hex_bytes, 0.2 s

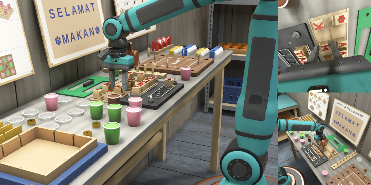R -83 416 1336, 0 100 0, -90 0 43, 39. Camera 455, 0 31 95, 100 1 0

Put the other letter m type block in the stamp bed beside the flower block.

800800800800800800A51
